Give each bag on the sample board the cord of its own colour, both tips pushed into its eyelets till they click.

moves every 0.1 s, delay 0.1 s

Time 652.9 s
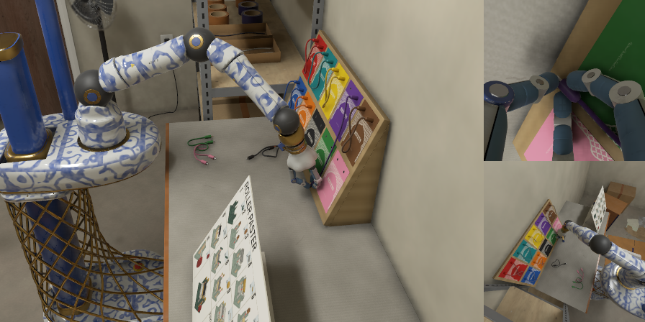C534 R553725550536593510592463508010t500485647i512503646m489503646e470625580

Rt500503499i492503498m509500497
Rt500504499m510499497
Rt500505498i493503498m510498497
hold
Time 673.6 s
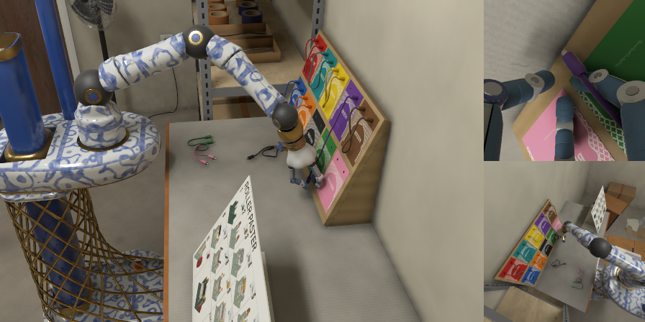C534 R553723549537593501591463516020t500481646i515509646m485509645e470625584

hold
hold
hold
hold
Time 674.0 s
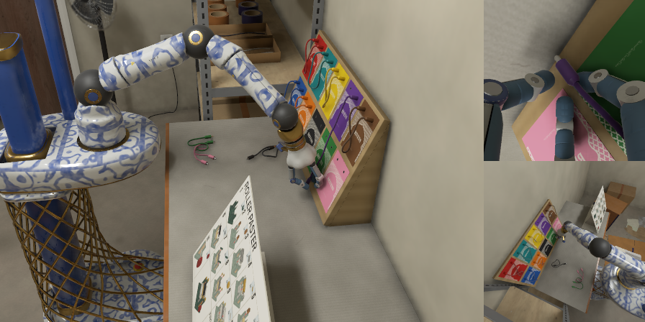C534 R553723549537593501591463516020t500481646i515509646m485509645e470625584

hold
hold
hold
hold
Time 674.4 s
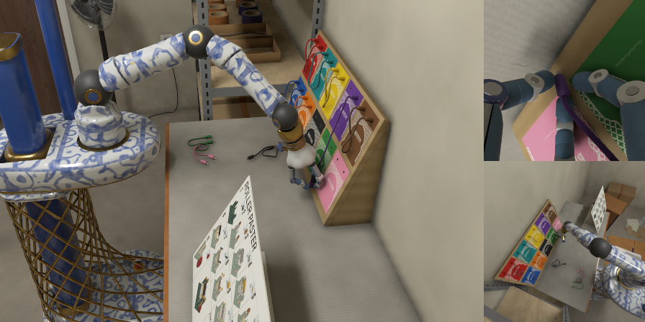C534 R553723549537593501591463516020t500481646i515509646m485509645e470625584

hold
hold
hold
hold
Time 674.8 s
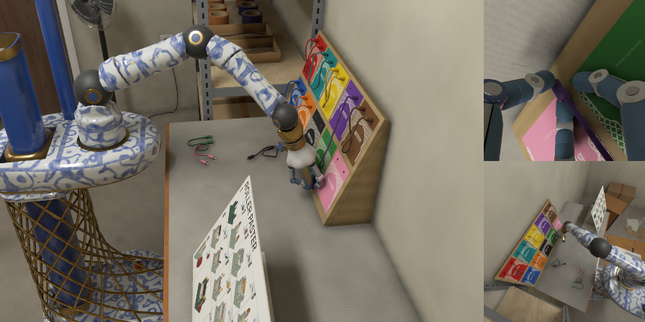C534 R553723549537593501591463516020t500481646i515509646m485509645e470625584

hold
hold
hold
hold
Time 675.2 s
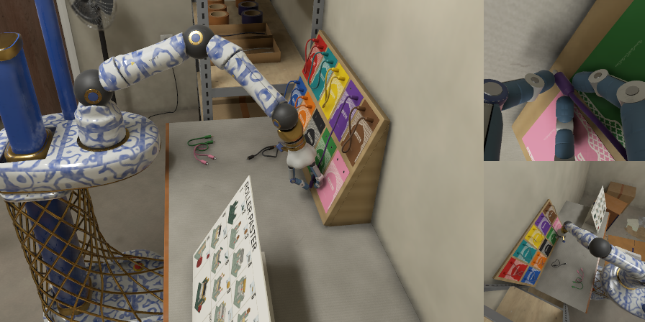C534 R553723549537593501591463516020t500481646i515509646m485509645e470625584

hold
hold
hold
hold
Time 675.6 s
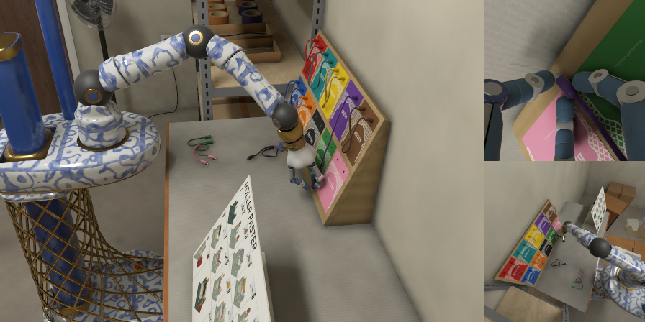C534 R553723549537593501591463516020t500481646i515509646m485509645e470625584

hold
hold
hold
hold
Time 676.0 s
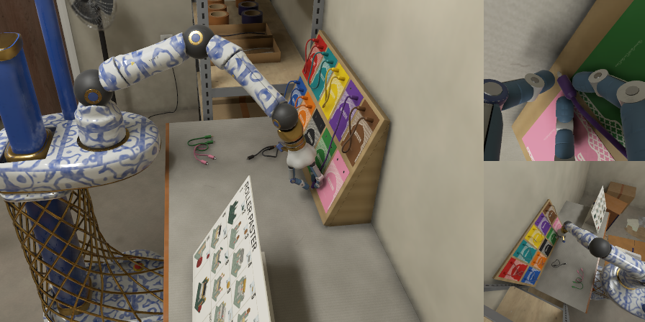C534 R553723549537593501591463516020t500481646i515509646m485509645e470625584

hold
hold
hold
hold
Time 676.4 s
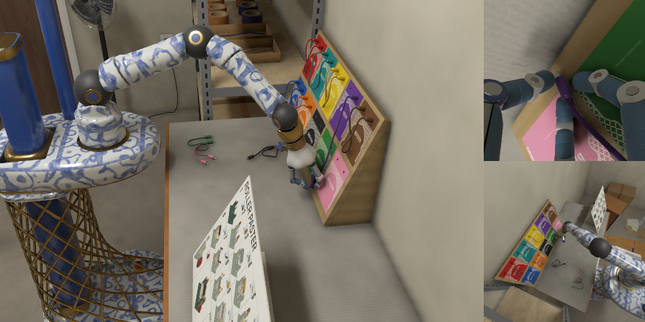C534 R553723549537593501591463516020t500481646i515509646m485509645e470625584

hold
hold
hold
hold
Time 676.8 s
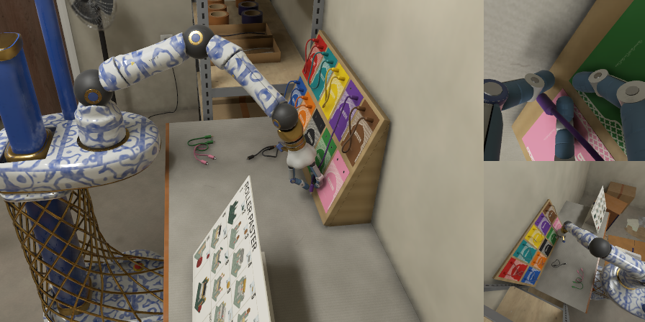C534 R553723549537593501591463516020t500481646i515509646m485509645e470625584

hold
hold
hold
hold
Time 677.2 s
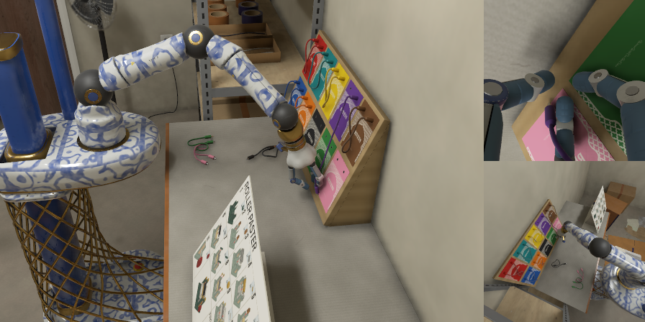C534 R553723549537593501591463516020t500481646i515509646m485509645e470625584

hold
hold
hold
hold
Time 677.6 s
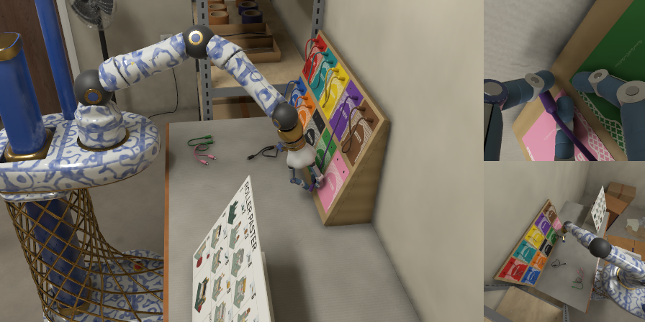C534 R553723549537593501591463516020t500481646i515509646m485509645e470625584

hold
hold
hold
hold
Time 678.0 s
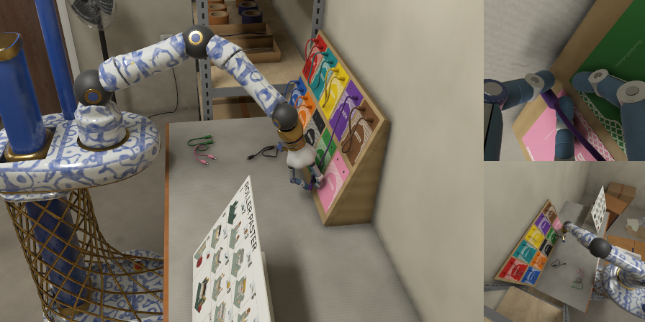C534 R553723549537593501591463516020t500481646i515509646m485509645e470625584

hold
hold
hold
hold
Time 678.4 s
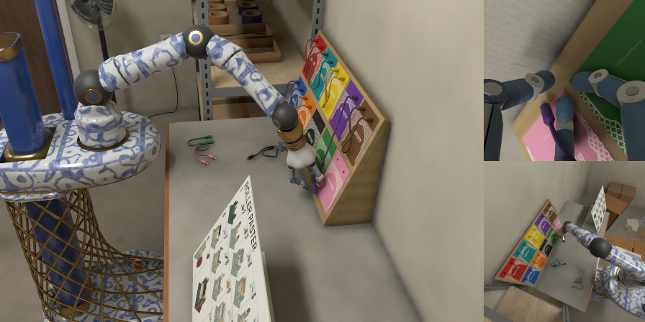C534 R553723549537593501591463516020t500481646i515509646m485509645e470625584

hold
hold
hold
hold
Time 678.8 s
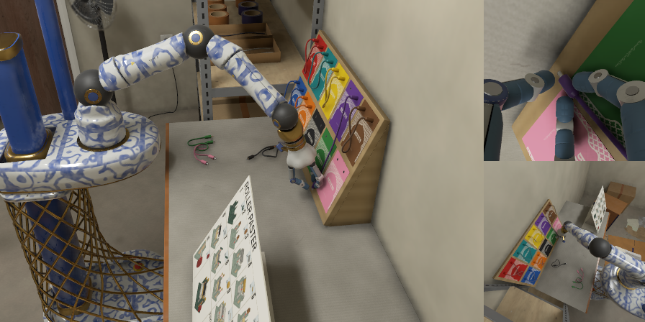C534 R553723549537593501591463516020t500481646i515509646m485509645e470625584

hold
hold
hold
hold
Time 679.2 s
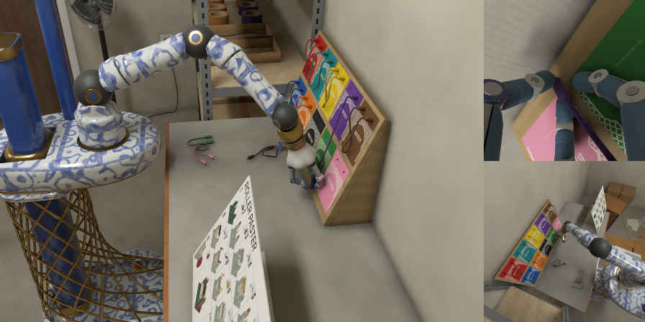C534 R553723549537593501591463516020t500481646i515509646m485509645e470625584

hold
hold
hold
hold
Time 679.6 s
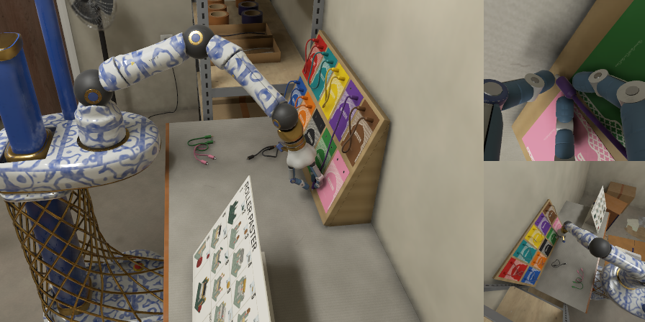C534 R553723549537593501591463516020t500481646i515509646m485509645e470625584

hold
hold
hold
hold
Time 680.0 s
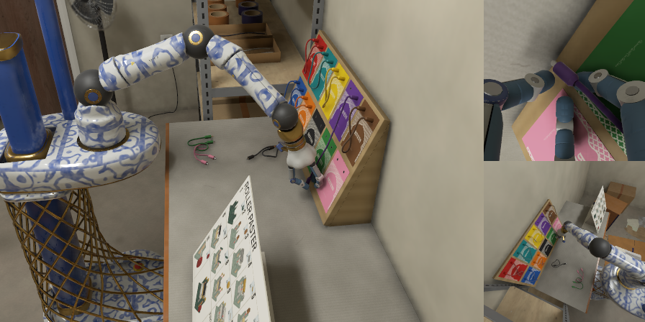C534 R553723549537593501591463516020t500481646i515509646m485509645e470625584

hold
hold
hold
hold
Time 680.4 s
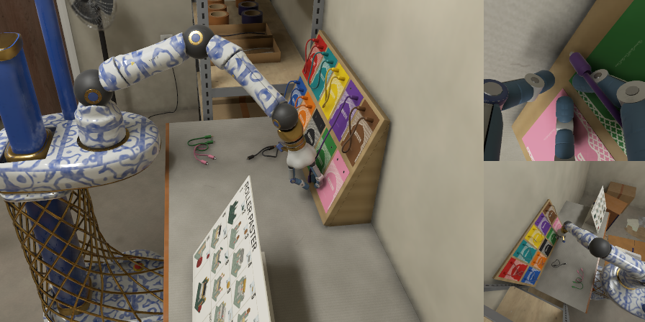C534 R553723549537593501591463516020t500481646i515509646m485509645e470625584

hold
hold
hold
hold
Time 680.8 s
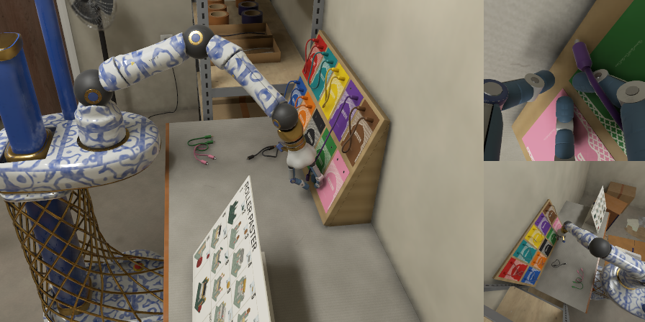C534 R553723549537593501591463516020t500481646i515509646m485509645e470625584

hold
hold
hold
hold
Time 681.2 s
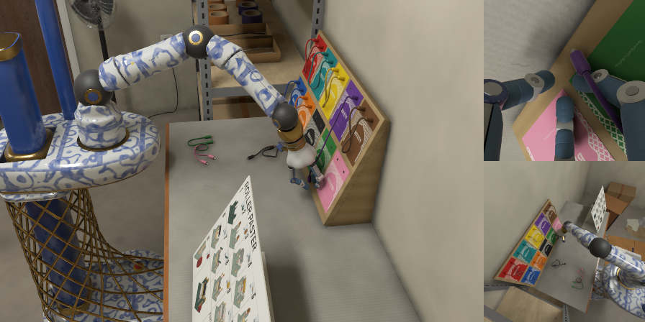C534 R553723549537593501591463516020t500481646i515509646m485509645e470625584

hold
hold
hold
hold
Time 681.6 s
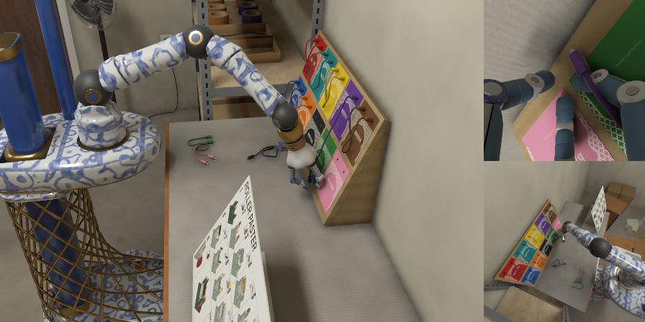C534 R553723549537593501591463516020t500481646i515509646m485509645e470625584

hold
hold
hold
hold
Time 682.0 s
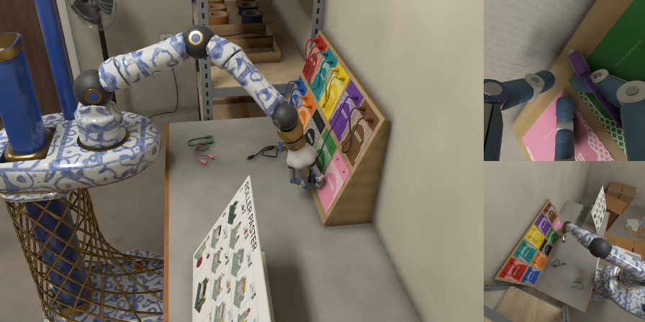C534 R553723549537593501591463516020t500481646i515509646m485509645e470625584

hold
hold
hold
hold
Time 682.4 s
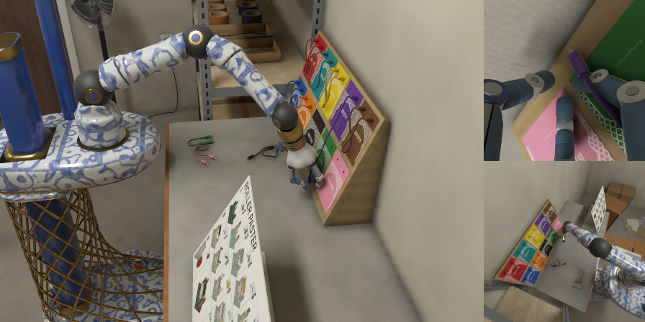C534 R553723549537593501591463516020t500481646i515509646m485509645e470625584

hold
hold
hold
hold
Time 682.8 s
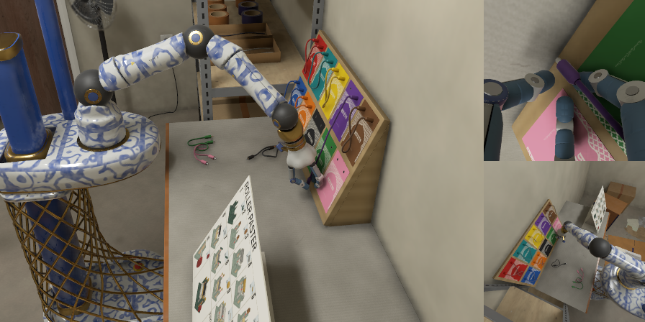C534 R553723549537593501591463516020t500481646i515509646m485509645e470625584

hold
hold
hold
hold
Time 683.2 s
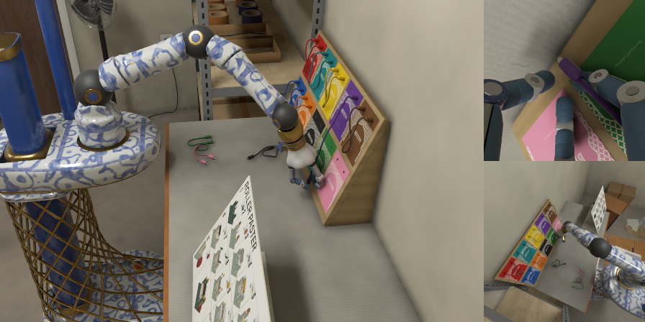C534 R553723549537593501591463516020t500481646i515509646m485509645e470625584

hold
hold
hold
hold
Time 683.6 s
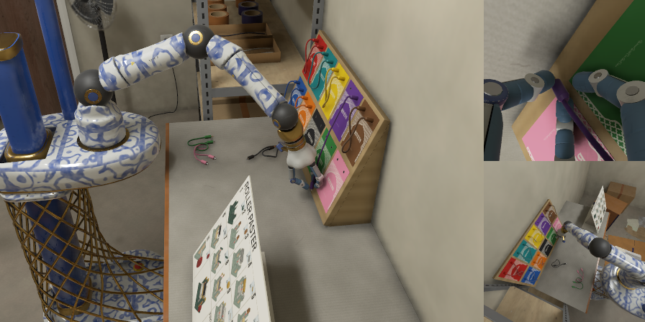C534 R553723549537593501591463516020t500481646i515509646m485509645e470625584

hold
hold
hold
hold
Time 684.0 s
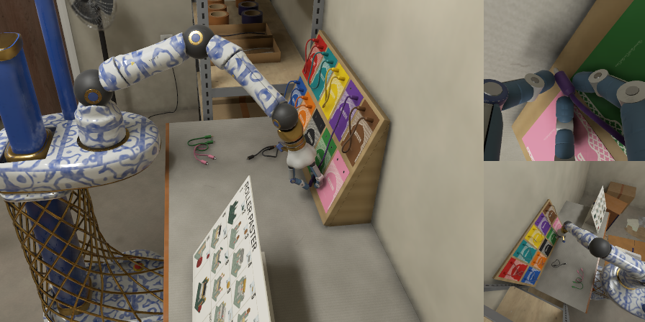C534 R553723549537593501591463516020t500481646i515509646m485509645e470625584

hold
hold
hold
hold
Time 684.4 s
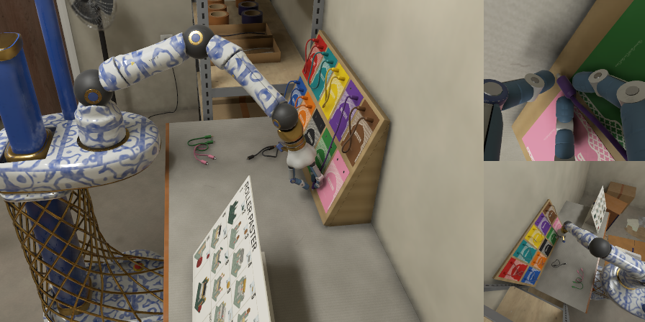C534 R553723549537593501591463516020t500481646i515509646m485509645e470625584

hold
hold
hold
hold
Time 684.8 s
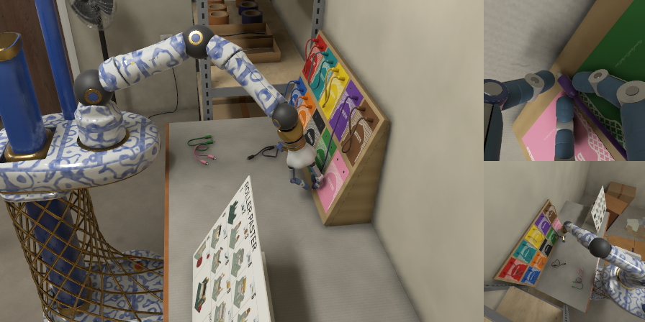C534 R553723549537593501591463516020t500481646i515509646m485509645e470625584

hold
hold
hold
hold
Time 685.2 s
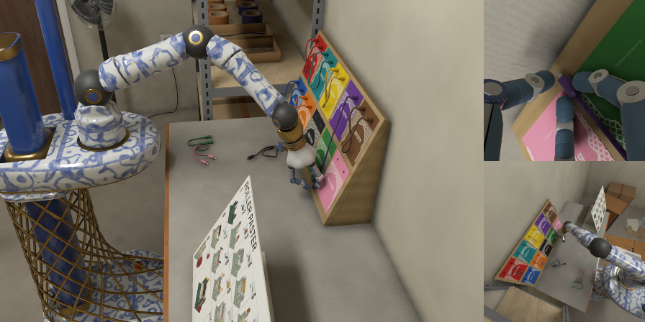C534 R553723549537593501591463516020t500481646i515509646m485509645e470625584

hold
hold
hold
hold
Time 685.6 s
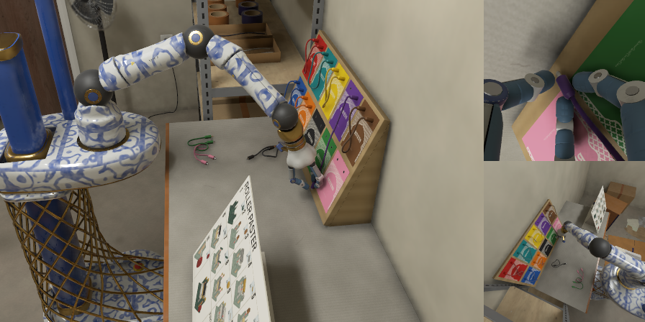C534 R553723549537593501591463516020t500481646i515509646m485509645e470625584

hold
hold
R504502501
R504503501
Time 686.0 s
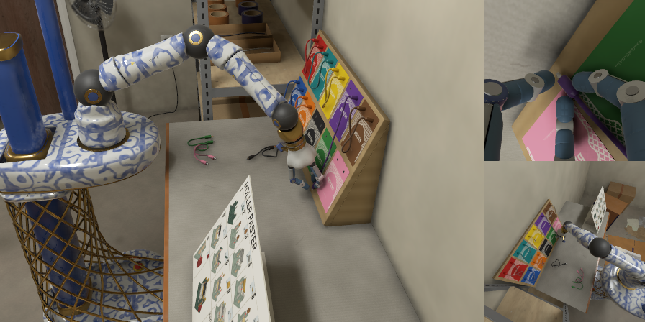C534 R553723549537593501591463516020t500481646i515509646m485509645e470625584

R505503501
hold
hold
Ri501498502m500498503
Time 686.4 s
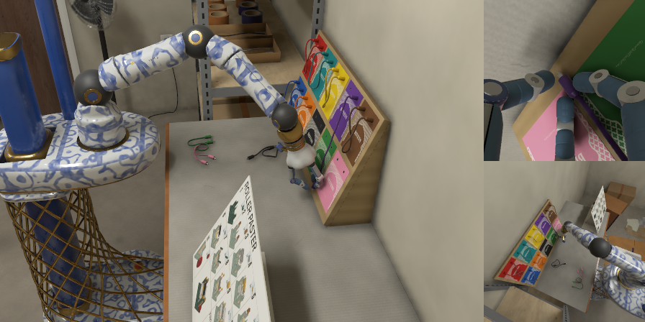C534 R553723549538593501591463516020t500481646i515510645m485510645e470625584

Ri501497503m501496503
Ri501497503m502495502
Ri502501503m500500502
Ri503507503m498506502
